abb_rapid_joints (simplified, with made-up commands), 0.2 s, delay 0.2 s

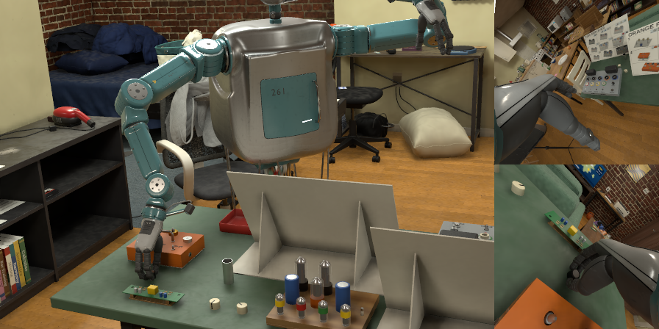R joints 67 68 -111 75 -149 35 -76, 435 -580 14, 0 0 -100, 68 -73 0, 18, tips 14 32 123, 23 64 124, 6 65 125. L joints 95 66 -47 119 82 -105 47, 415 315 492, 0 0 -100, -100 0 0, 96, tips 15 12 123, 21 -106 124, 4 -106 125. Torso joints 386. Base. Camera 1996 -953 807, -88 37 -31, 41 91 -6
T_ROB_R: MoveAbsJ [66.7,68.3,-111.2,75.1,-148.8,34.6,-75.5], v10, fine, tool0;
T_ROB_R: g_MoveTo 17.7;
T_ROB_R: Set_thumb [14.5,31.6,123.3];
T_ROB_R: Set_index [23.2,63.9,124.4];
T_ROB_R: Set_middle [6.4,64.8,124.8];
T_ROB_L: MoveAbsJ [95.0,65.7,-46.5,118.9,82.3,-105.3,46.7], v10, fine, tool0;
T_ROB_L: g_MoveTo 96.0;
T_ROB_L: Set_thumb [15.2,12.0,123.1];
T_ROB_L: Set_index [21.2,-105.7,124.2];
T_ROB_L: Set_middle [4.1,-106.2,125.3];
Set_torso [386.4];
Set_base [0.0,0.0,0.0];

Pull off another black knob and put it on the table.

T_ROB_R: MoveAbsJ [69.2,71.2,-110.7,79.2,-147.0,37.3,-78.3], v100, fine, tool0;
T_ROB_R: g_MoveTo 30.2;
T_ROB_R: Set_thumb [15.4,24.6,124.4];
T_ROB_R: Set_index [23.2,69.3,125.4];
T_ROB_R: Set_middle [6.4,69.8,124.8];
Set_base [-0.1,0.1,0.0];
